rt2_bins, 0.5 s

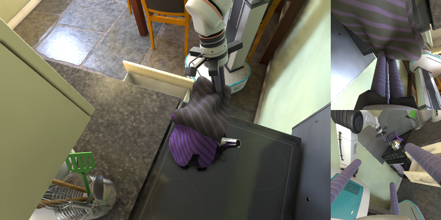R 424 -91 1194, 11 99 -7, 99 -9 14, 116. L 474 630 1119, -8 34 -94, 47 -81 -34, 9. Camera 700 884 1633, -7 -43 -90, -92 37 -11

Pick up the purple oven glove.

0 128 128 128 128 128 128 0 127 128 125 128 128 128 244
